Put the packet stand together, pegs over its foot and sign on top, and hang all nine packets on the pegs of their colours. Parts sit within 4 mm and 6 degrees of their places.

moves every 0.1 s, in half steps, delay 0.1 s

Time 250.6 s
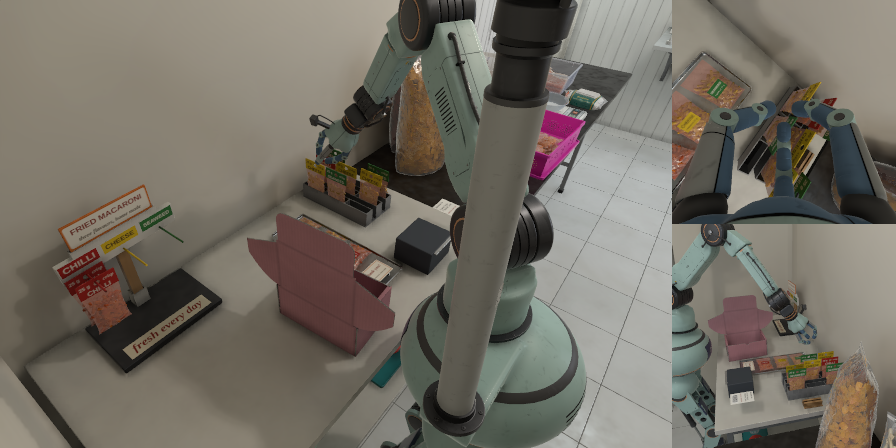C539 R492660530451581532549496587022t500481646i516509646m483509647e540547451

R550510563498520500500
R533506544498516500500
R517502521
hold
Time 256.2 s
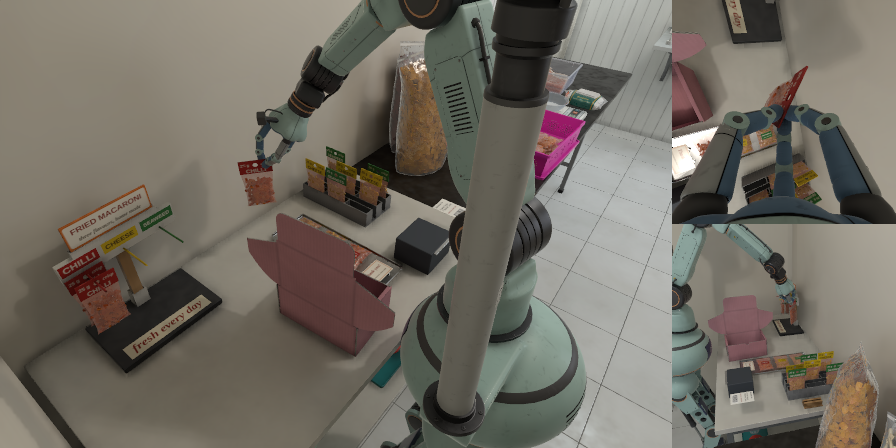C539 R458633475447584495476490597000t500490646i506504646m494504646e536530423

R456508403500474498500
R456512403500476500500
R454516403500476500500
R452516406500476498500
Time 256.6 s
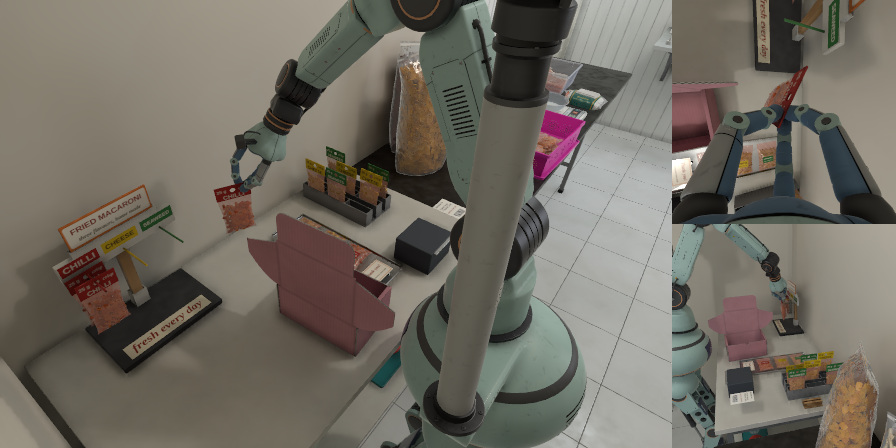C539 R448635453449585486458490590000t500490646i506504646m494504646e532529417

R451518408500478498500
R447522411500478500500t500508496m512493492
R443526412500480500500
R438526415500480500500m511493493
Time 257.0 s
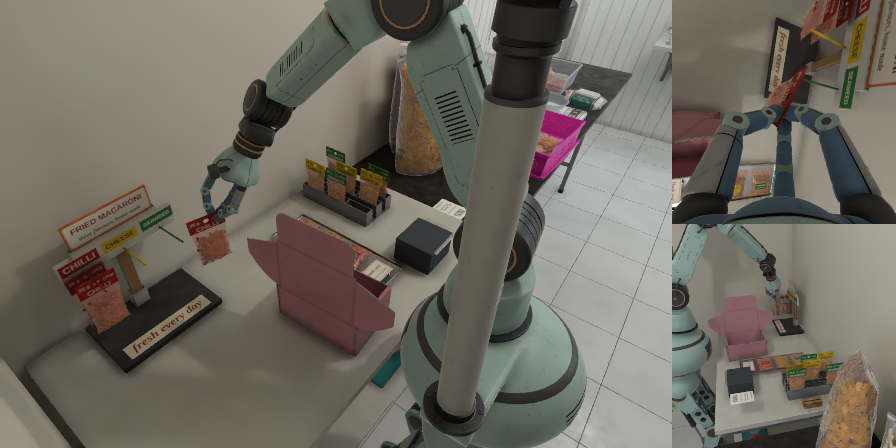C539 R437640432454586478443490582000t500490646i506504646m494504646e525531413

R435528419500480500500
R429530423500482500500
R422530430500484500500
R417530435500484500500
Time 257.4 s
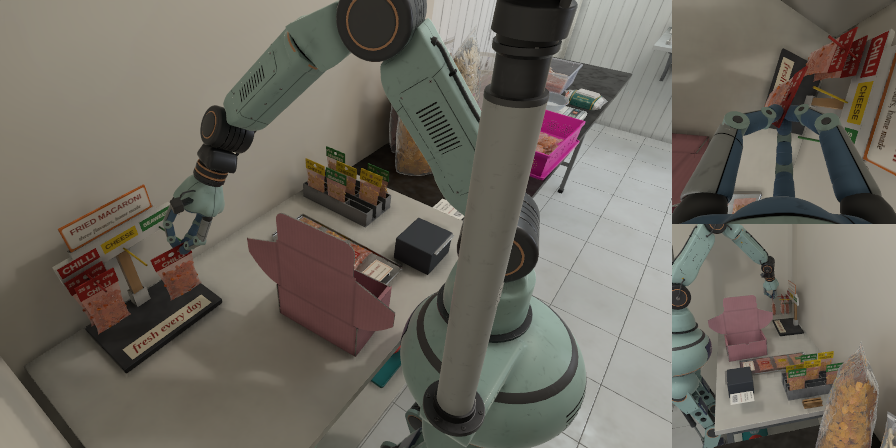C539 R422646415458587473432490573000t500490646i506504646m494504646e514536410

R415532442500484500500
R414530450500486500500
R429524463500490502500
R450516477500494502500
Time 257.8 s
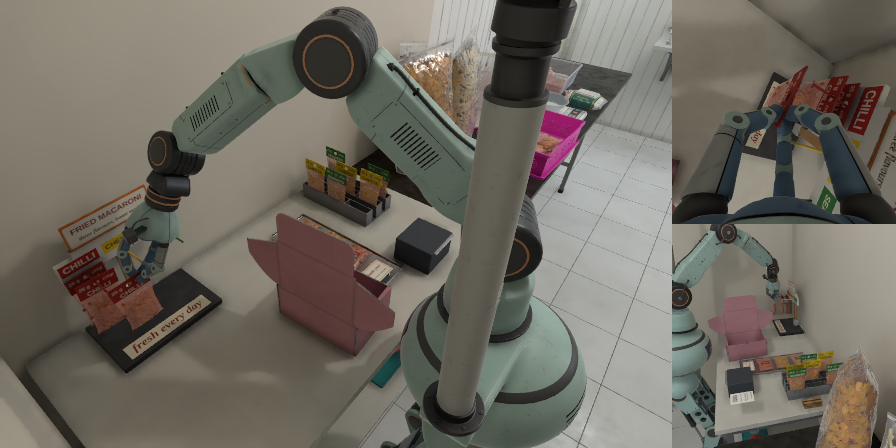C539 R403653403463587468424491564000t500490646i506504646m494504646e499548407

R478506490
hold
hold
hold
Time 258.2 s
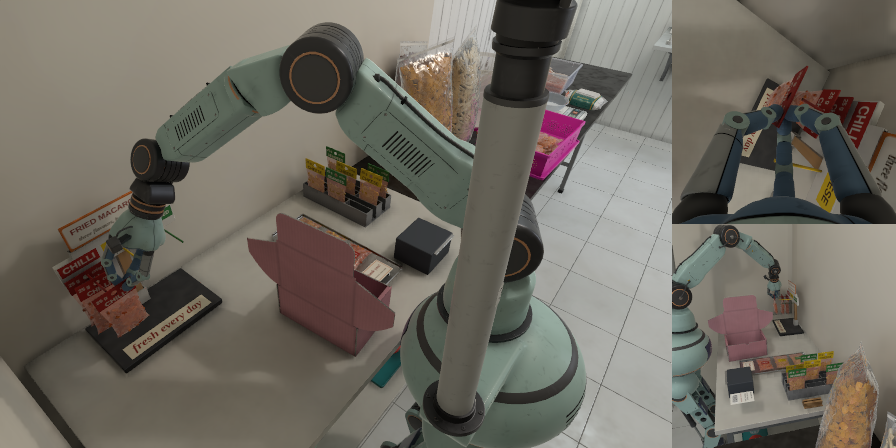C539 R399655400463587468423490563000t500490646i506504646m494504646e494553406

R498500500
hold
R494502501500498502500
R482508504501494504500
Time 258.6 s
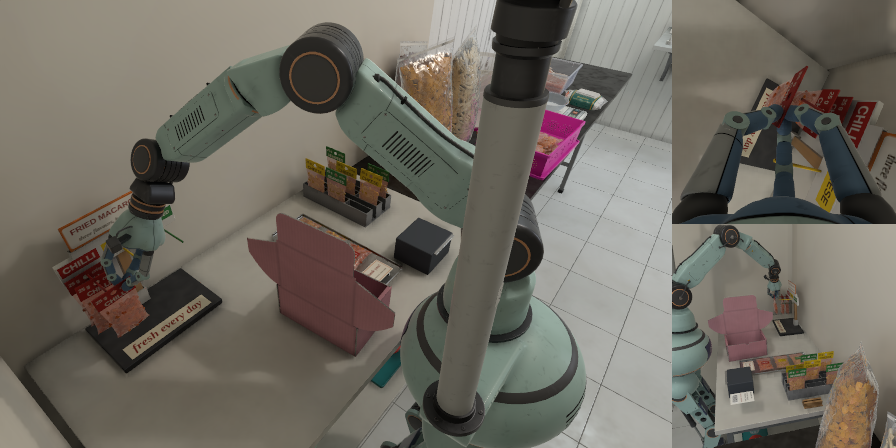C539 R399655401462587468423490563000t500490646i506504646m494504646e494553406

R473510510501494506500
R469510519501496504500
R470506522
R474508522
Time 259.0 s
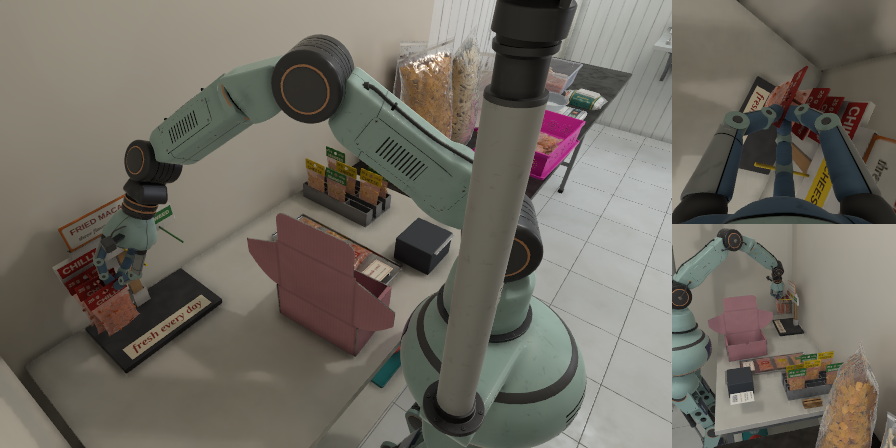C539 R393657403461586467421487560000t500490646i506504646m494504646e491557408

R481508516
R491504508
hold
hold
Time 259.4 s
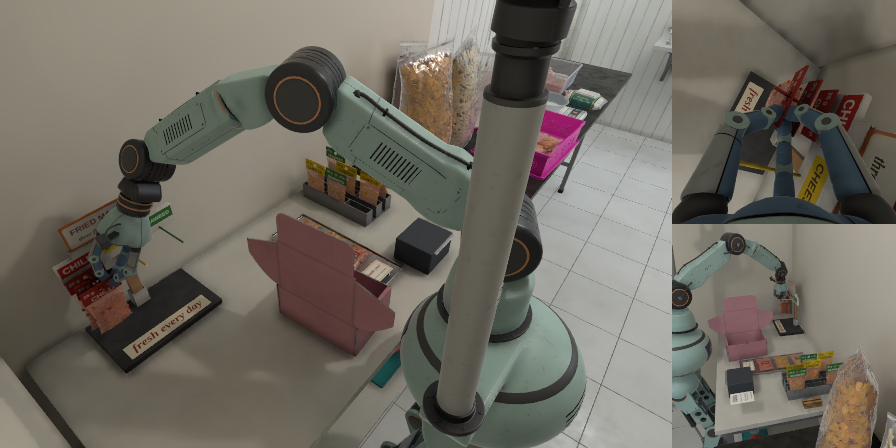C539 R389658406461586467421488560000t500490646i506504646m494504646e488562409

hold
hold
Rt500507497i492495495m509495495
Rt500503499i497498498m503498498
Rt500499500i501500500m499500500
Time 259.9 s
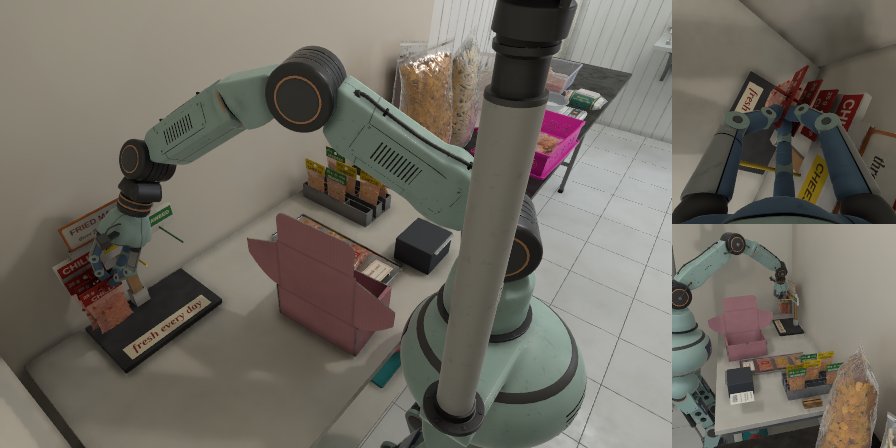C539 R390658406461586467421487560000t500490647i506504646m494504646e488562409

Rt500497500i503501500m497501500
Rt500495500i504502500m496502500
Rt500490500i509505500m491505500
Ri509505500
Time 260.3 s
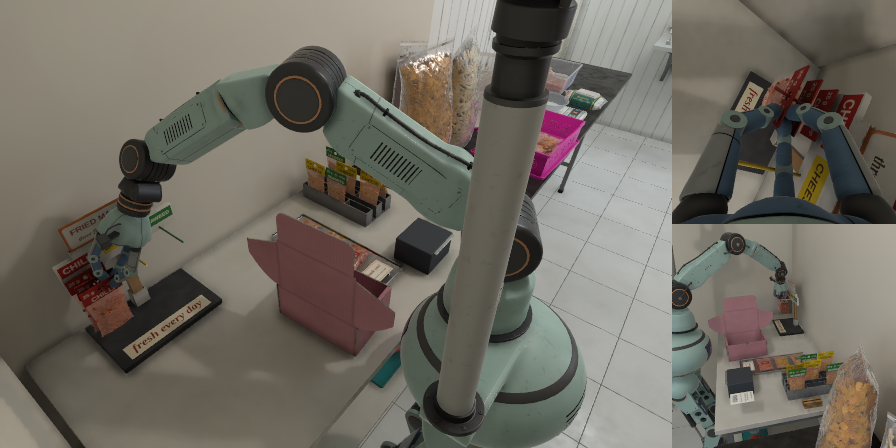C539 R390658406461586467421487560006t500487647i508506646m492505647e488562409

Rt500496499i506503500
hold
Rt500502500
hold
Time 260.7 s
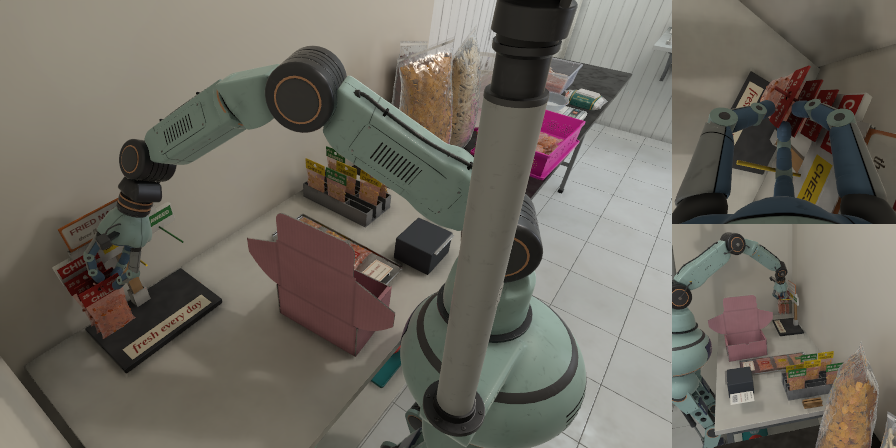C539 R390658406461586467421487560022t500480646i516510646m484509647e488562409

hold
R500496500
R507482505
R517464511
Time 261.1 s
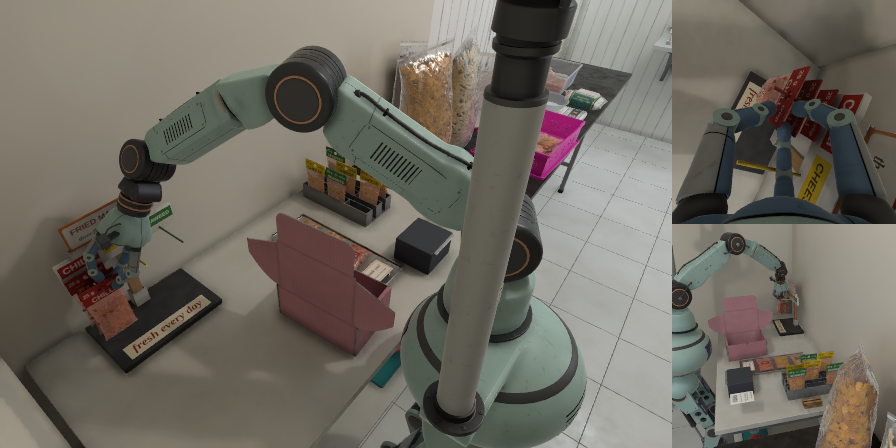C539 R390657406461586467421487560022t500481647i516510646m484510647e488562409

R535448513
R554442516500504500500
R573456528498512500500
R584478544496522499500
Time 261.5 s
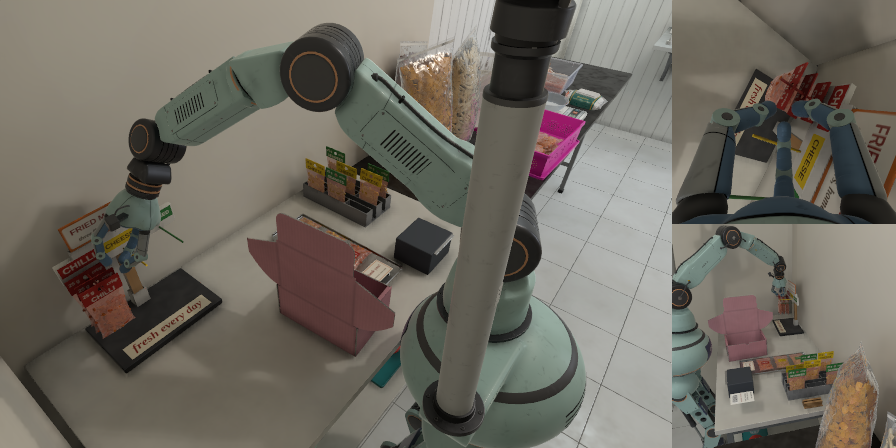C539 R397647409460586468422487561022t500481647i516510646m484510647e496552410

R587490556496526499500
R588496560496528501500
R586502562496528501500
R584504562496528499500
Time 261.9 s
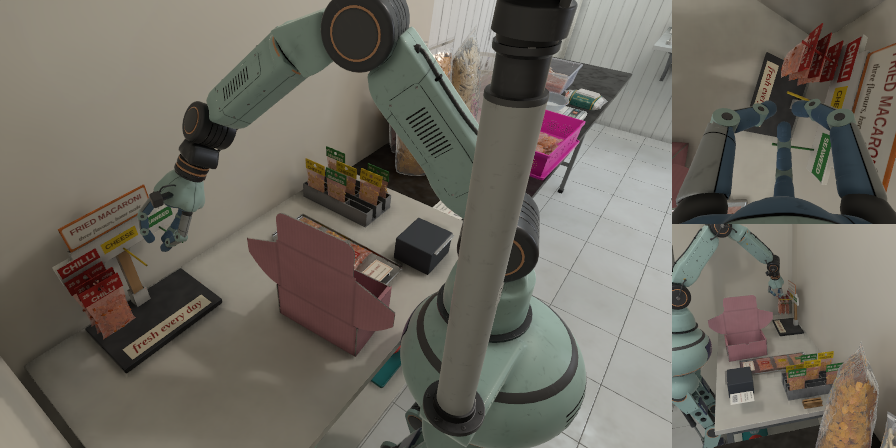C539 R416644420453584473435488575022t500481647i516510646m484510647e510539412

R583506565496526499500
R583508567496526499500
R581510567496526499500
R583512567498528500500
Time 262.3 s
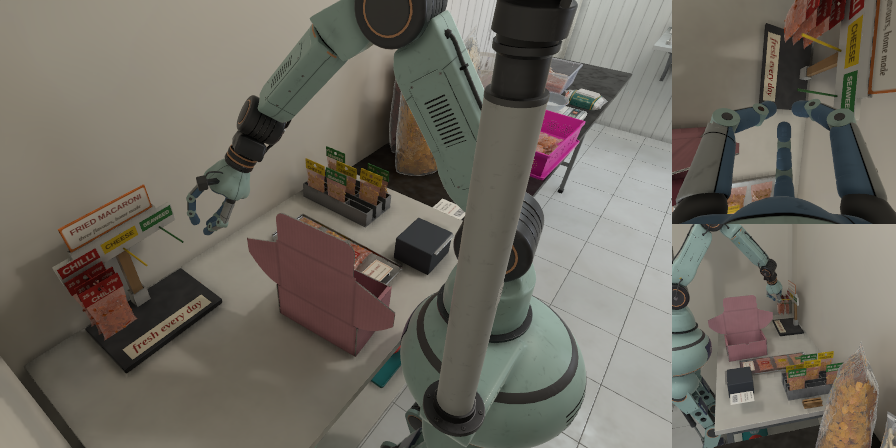C539 R434645435448583480452491587022t500481647i516510646m484510647e522533415

R581512565498526500500
R581512567498526498500
R579514568496526499500
R581516569496526501500
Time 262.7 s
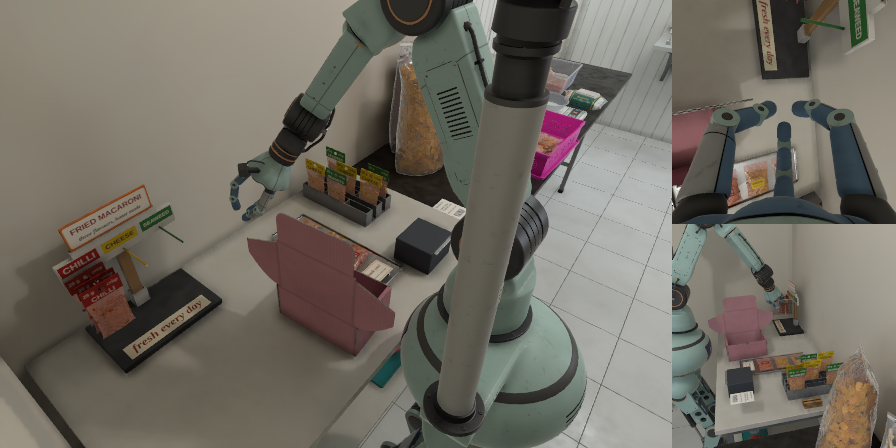C539 R452647450445583489471493595022t500481647i516510646m484510647e530530419

R581516569498526500500
R581514565498526500500
R581514565496526501500
R581514567496526499500
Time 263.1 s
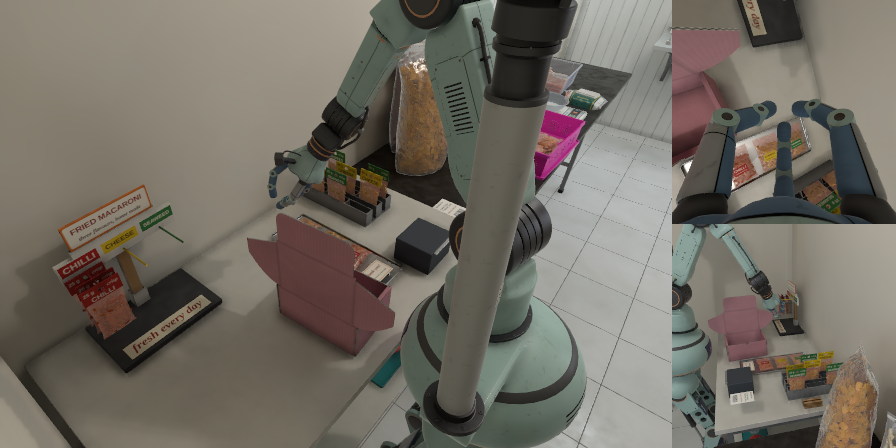C539 R470650465442582498491496599022t500481647i516510646m484510647e537530423

R581514567498526498500
R581514567498526500500
R581514565498526500500
R581514567498526498500
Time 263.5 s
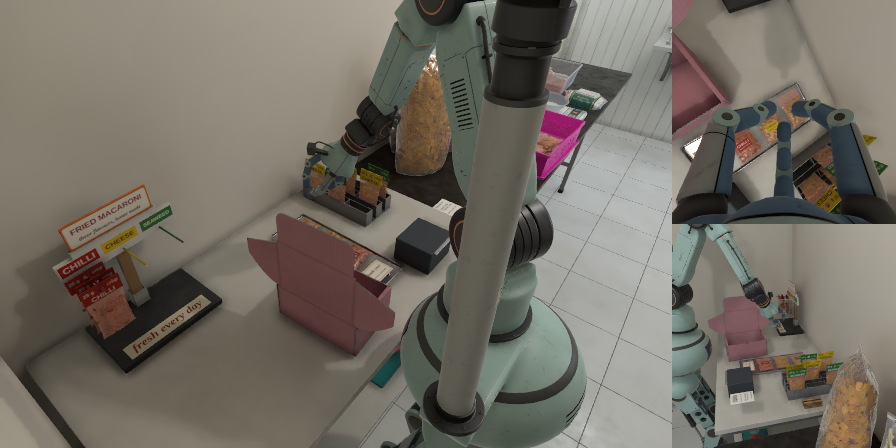C539 R486653478442581506508498600022t500481647i516510646m484510647e543531430

R581514565498526498500
R581514565498526500500
R580514563496528501500
R581514565496528501500
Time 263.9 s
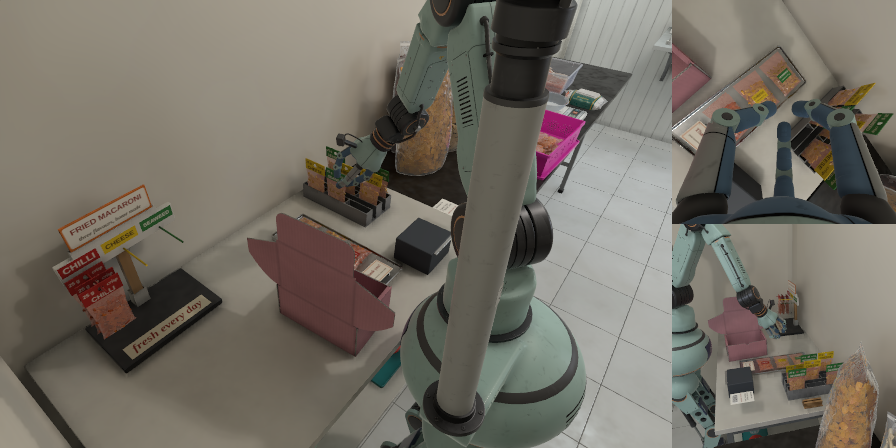C539 R507656495444581516530501595022t500481647i516510646m484510647e550533437

R581514565498526500500
R581512567498526500500
R578512564498526500500
R576512562498526498500
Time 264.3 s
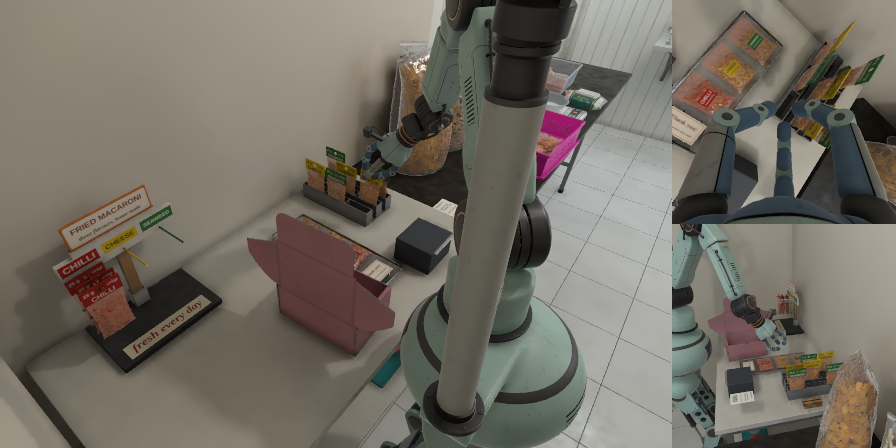C539 R525659510447581525549504587022t500481647i516510646m484510647e557537444

R564510552498522498500
R544508536500516500500
R522504520
R505502505500502500500
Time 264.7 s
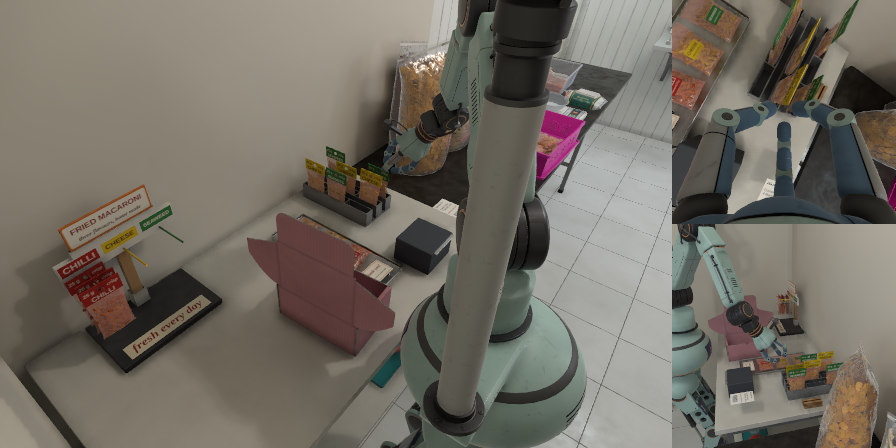C539 R539662521452582532562506578022t500481647i516510646m484510647e563541449

R500500500
hold
R498500502
R490512510500502500500
R482528522498502500500
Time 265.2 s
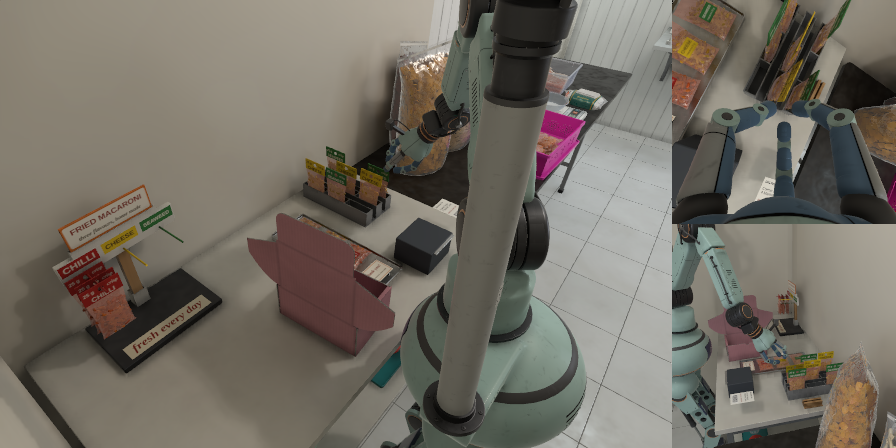C539 R539662522452582532563506578022t500481647i516510646m484510647e563541450

R477542527
R475550528498502502500
R479546519
R486536509
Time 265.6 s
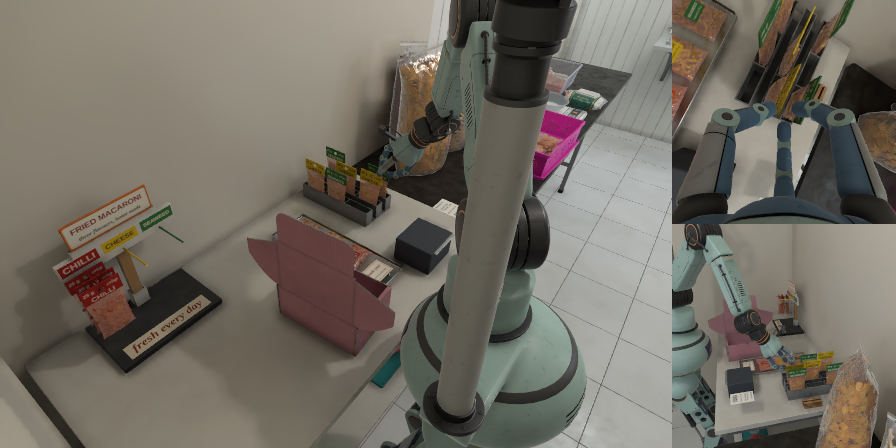C539 R535669526452582532563507577022t500481647i516510646m484510647e561548457

R493520504
hold
hold
Rt500505500i497498500m504497500
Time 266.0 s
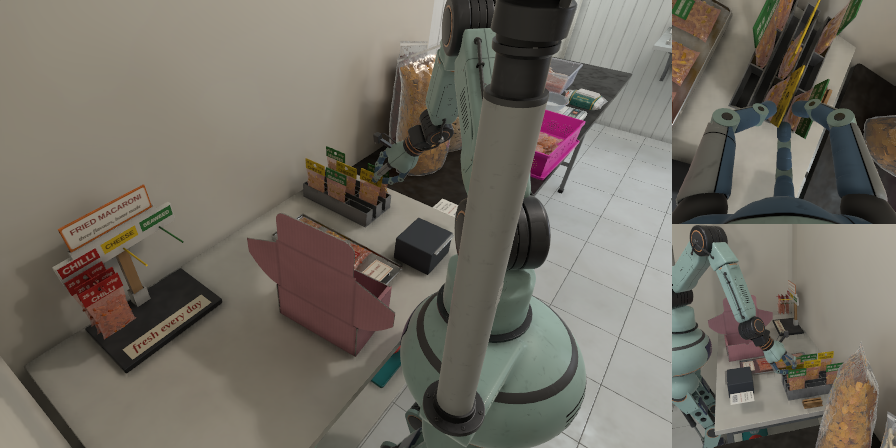C539 R533675528452582532564508577022t500481647i516510646m484510647e560552460

Rm505497500
Rt500505500i496498501
Rt500505500i496498501m505497500
Rt500505500i496497500m505497500
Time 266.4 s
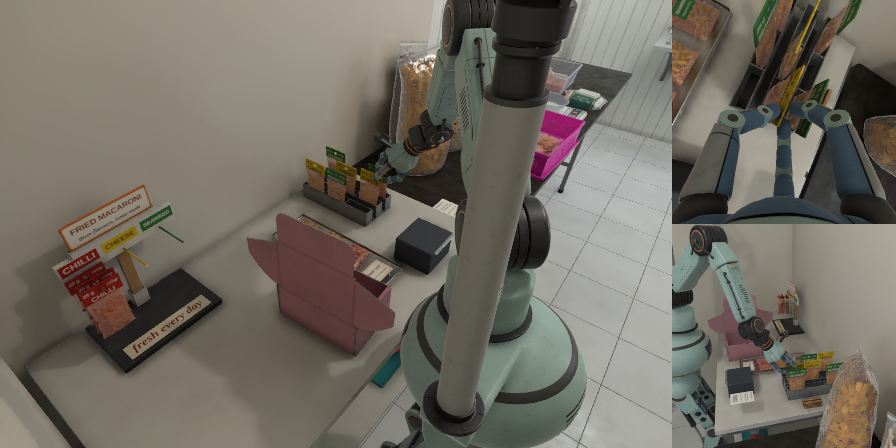C539 R533675528452582532564508577013t500486647i514508647m488507647e560552460

Rt500505500i495497500m505497500
Rt500500499i495497499m505497499
Ri495497499m501499499
Ri495497499
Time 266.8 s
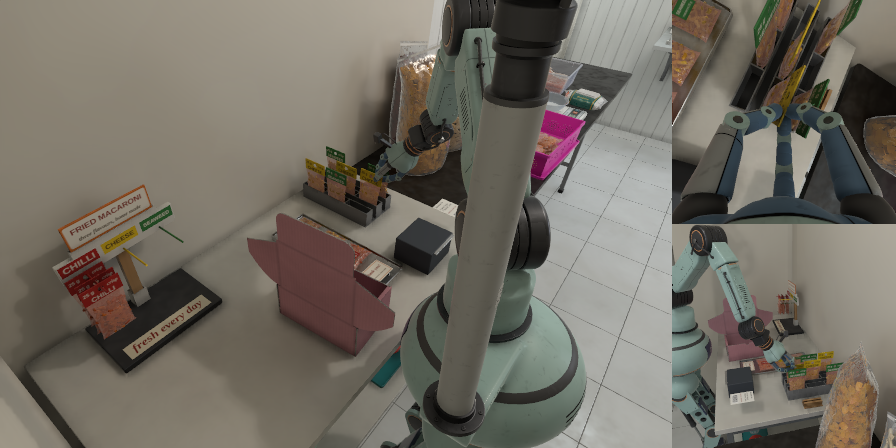C539 R533675528452582532564508577004t500489647i508505647m493504647e560552460

Rt500505498i497498498m504498498
Rt500509497i494496495m509495495
Rt500512496i490494493m513493493
R500498500
R500478500
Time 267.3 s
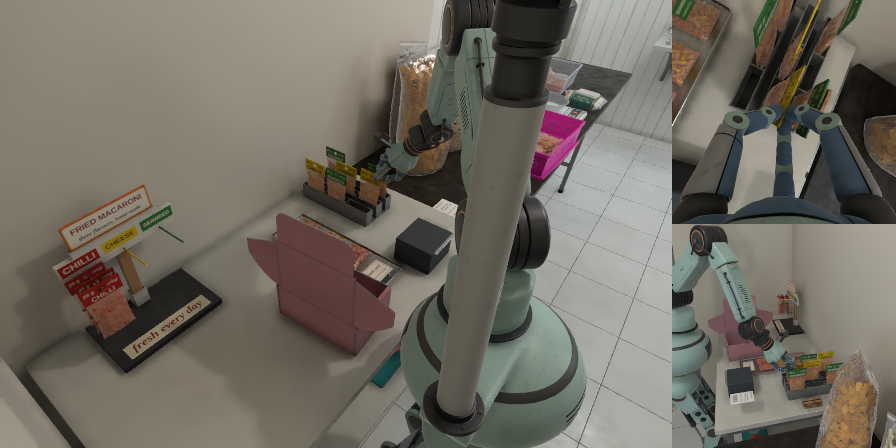C539 R533675528452582532564508577000t500490647i506504646m494504646e560552460

R500454500t500509495
R502428500
R500406500
R500398500
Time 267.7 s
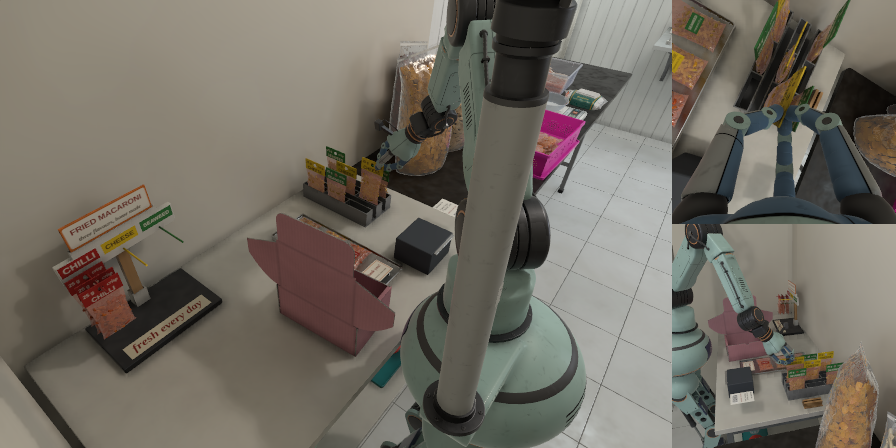C539 R533663528452582532564508577000t500491647i506504646m494504646e560546455

R500394498
R493394493500496500500
R484400483502492500500
R463430459502484500500
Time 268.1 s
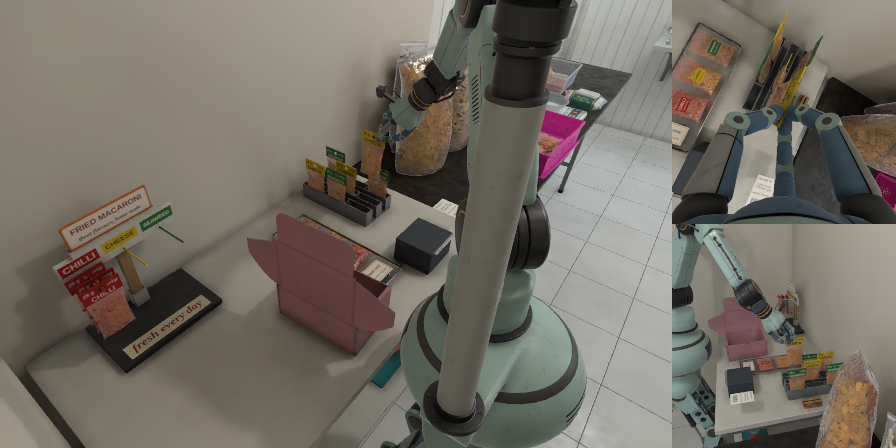C539 R532643528452582532563507577000t500491647i506504646m494504646e560535442

R440458437504476499500
R428478427506474499500
R426482425506472499500
R424484426504470499500
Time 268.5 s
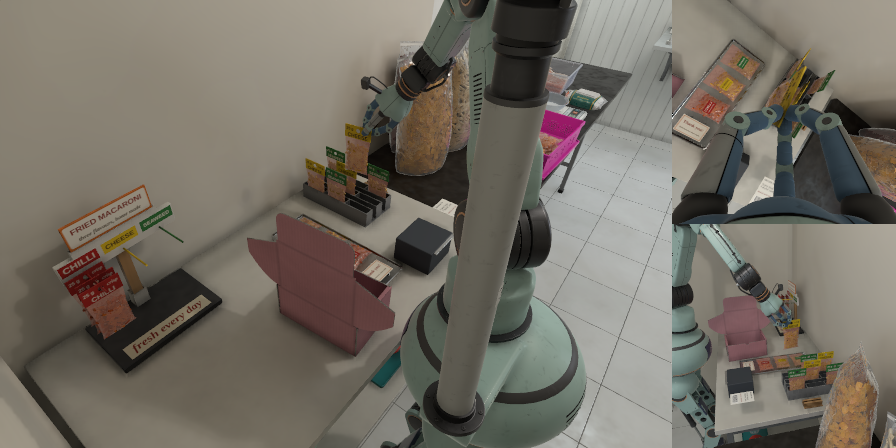C539 R518631513447581526548503587000t500491647i506504646m494504646e557528430

R424484430504472499500
R422482428506472499500
R422480430506472499500
R421480430504470499500
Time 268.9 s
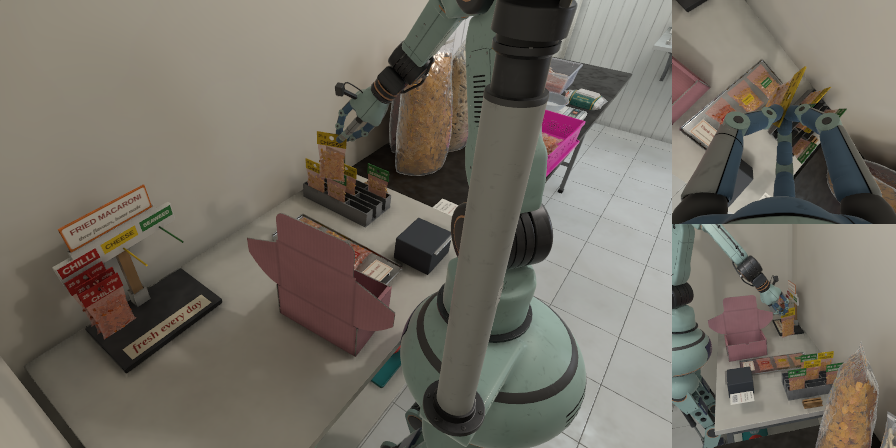C539 R504628499444581519531499595000t500491647i506504646m494504646e553524420

R419482431504470501500
R419484431504472501500
R422484430504472499500
R422488428506472499500
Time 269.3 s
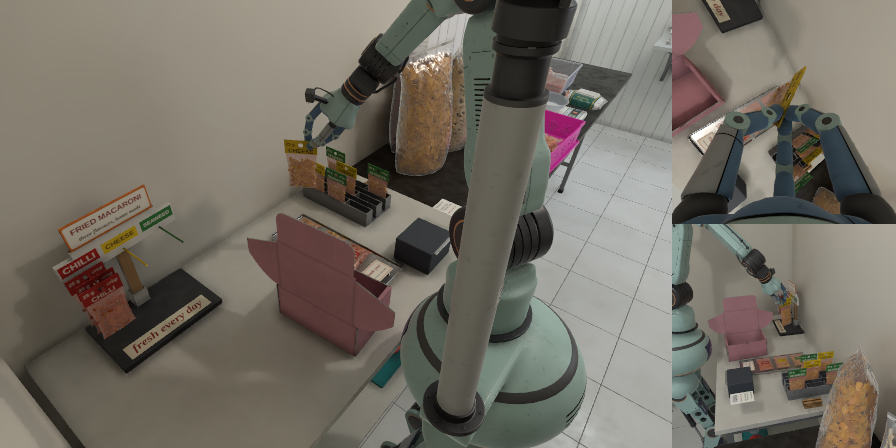C539 R486624484442581510510495599000t500491647i506504646m494504646e550523413

R420490428506470499500
R422494426506470499500
R424498426504470499500
R425502423504468499500
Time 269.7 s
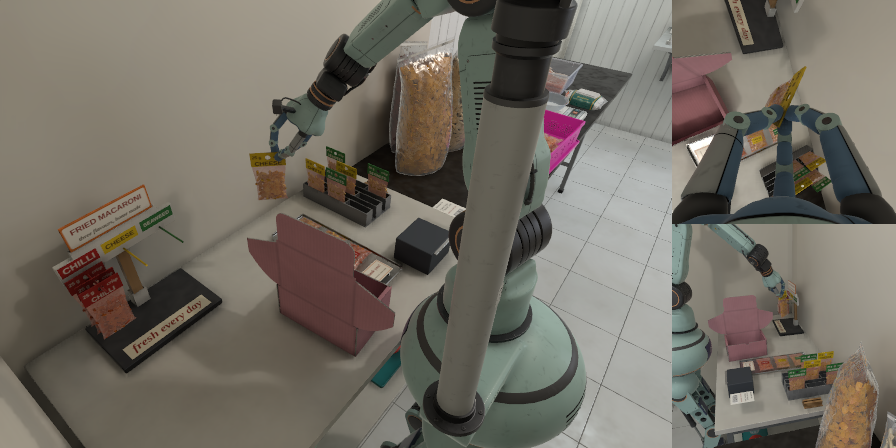C539 R466622465442582500485490598000t500491647i506504646m494504646e548522409

R429508421506468499500
R433516422506470501500
R433526422504470501500
R435534423504470499500
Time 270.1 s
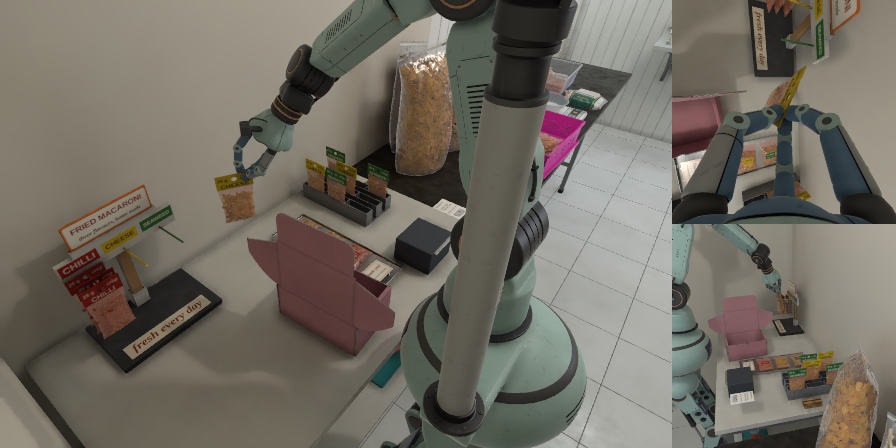C539 R451625448444583490462486592000t500491647i506504646m494504646e542523408

R438542425506470499500
R439548429506470499500
R437554431504472499500
R432560438504474499500
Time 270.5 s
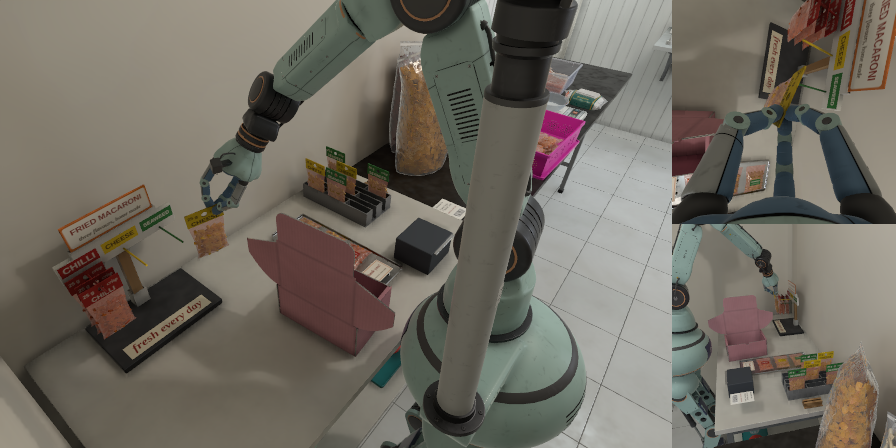C539 R437635431449584482442483580000t500491647i506504646m494504646e531527410

R432562447504476499500
R426560458504480499500
R424556468504482499500
R434546477502486502500
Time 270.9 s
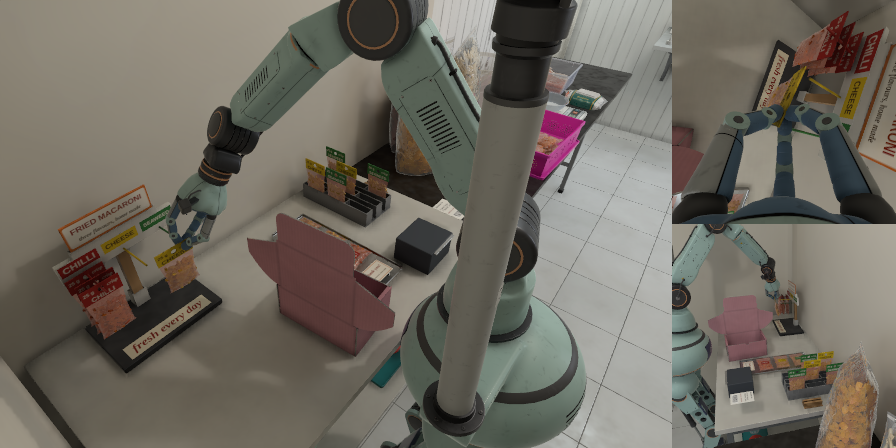C539 R421648420454586476429481568000t500491647i506504646m494504646e514536411

R450530486502490502500
R474514495
R494504499
hold
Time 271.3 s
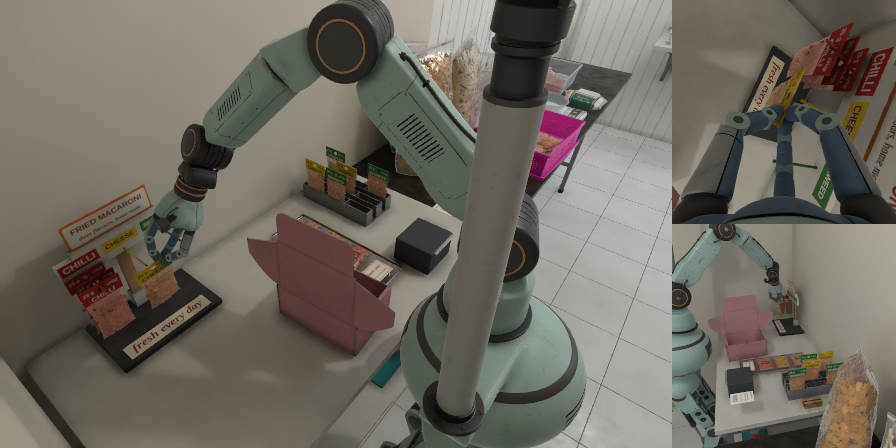C539 R413654417456586474425480563000t500491647i506504646m494504646e504544412

hold
hold
hold
R489502504498496502500
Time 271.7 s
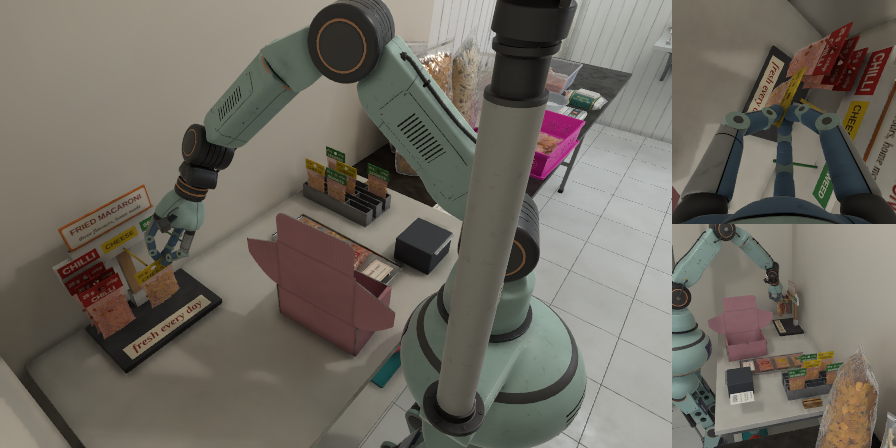C539 R413654417456586474425480563000t500491647i506504646m494504646e504544412

R476506511499494504500
R469506519
R468504523
R467502527
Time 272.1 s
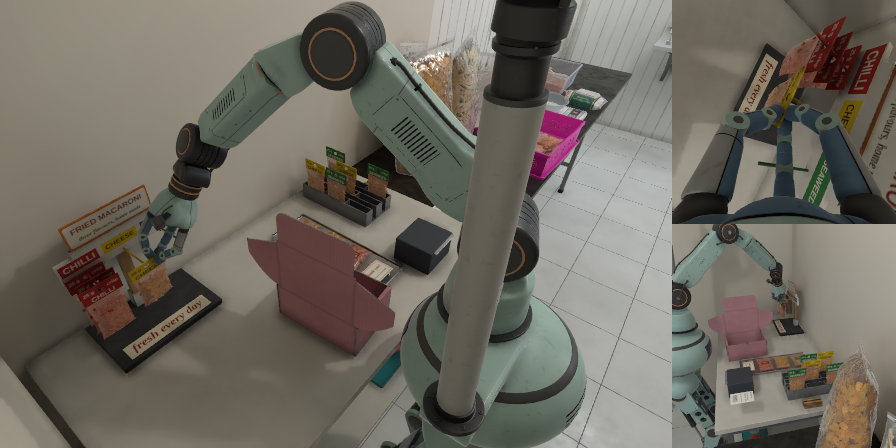C539 R407655420455585473424479561000t500491647i506504646m494504646e501548414

R463504530
R467506527
R474508522
R486504511500500502500
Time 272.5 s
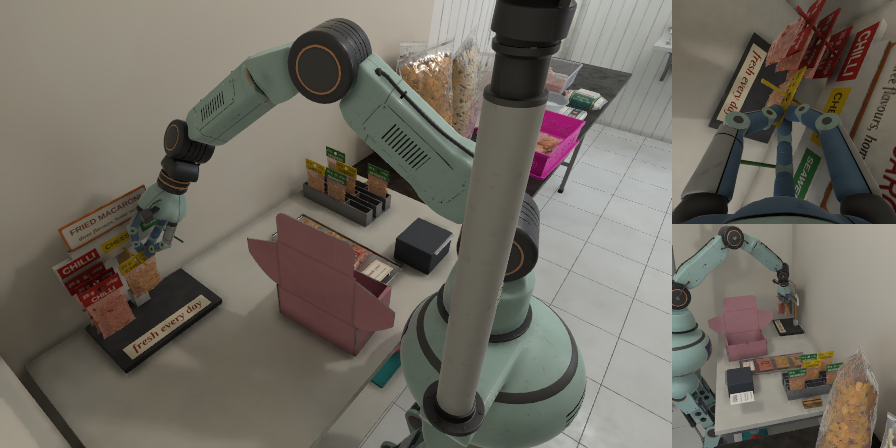C539 R400656426455585472424479561000t500491647i506504646m494504646e497554417

R496502503
hold
hold
Rt500504498i495497497m505496497
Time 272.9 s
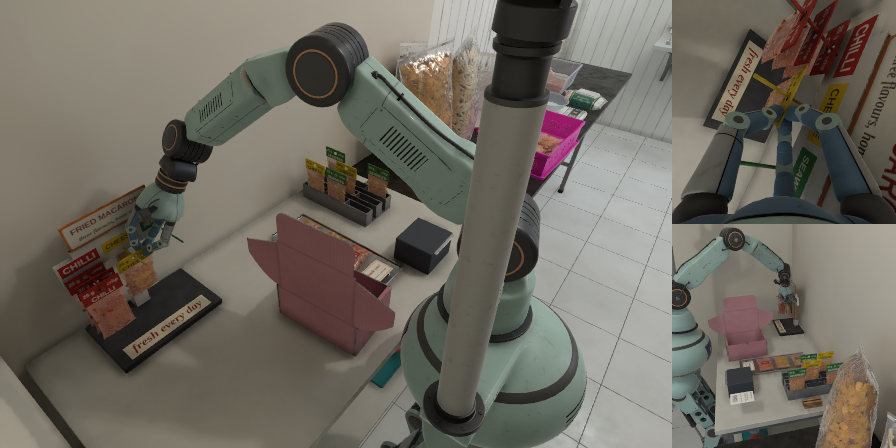C539 R399656427454585473424479561000t500491647i506504646m494504646e496556418

Rt500499500i500499500m501500500
Rt500498500i502501500m498501500
Rt500496500i504502500m496502500
Rt500491500i508504500m491505500
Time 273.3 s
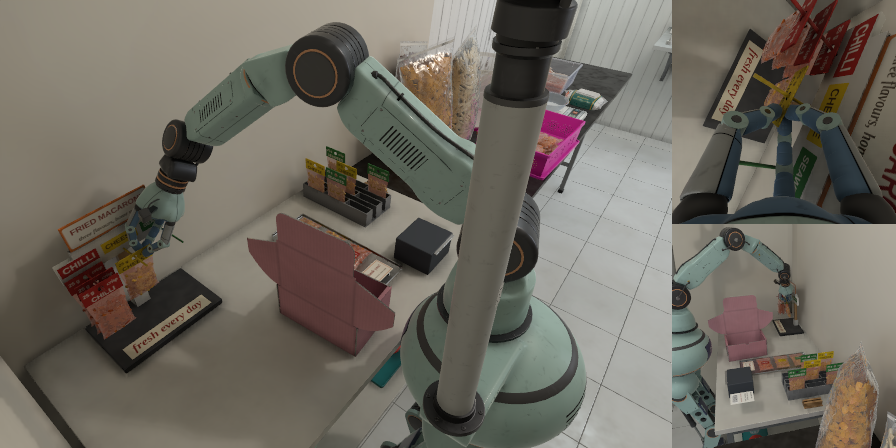C539 R399656427454585473424479561004t500488647i508505646m493505647e496556418

Rt500491499i509505500
Rt500495499i506503500m493503500
Rt500499500
hold
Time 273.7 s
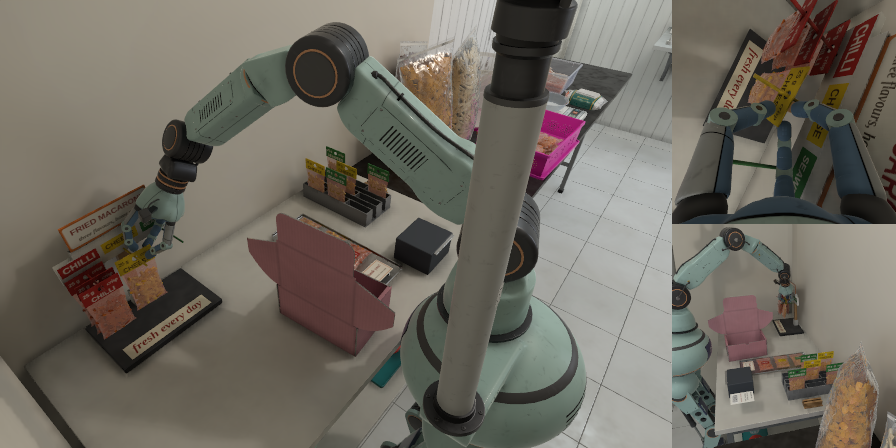C539 R399656427454585473424479561021t500480646i516509646m485509647e496556418

hold
hold
hold
R505490503
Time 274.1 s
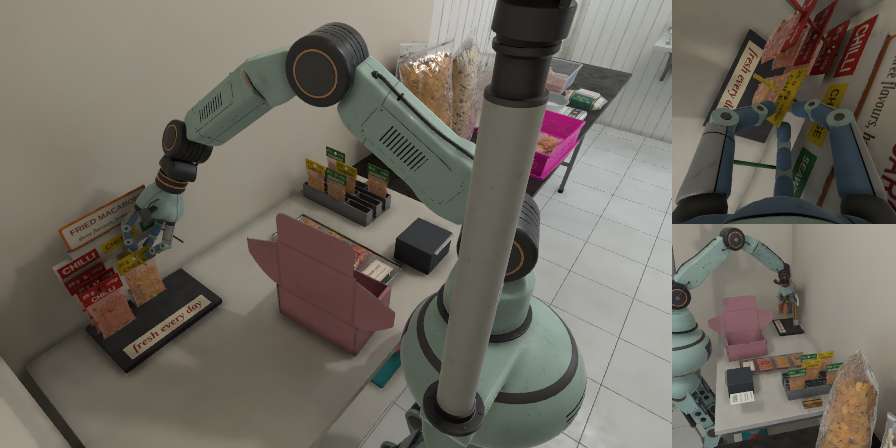C539 R399656427454585473424479561022t500481647i516509646m484509647e496556418

R510472508
R525454511
R544444514500502500500
R564450522498510498500
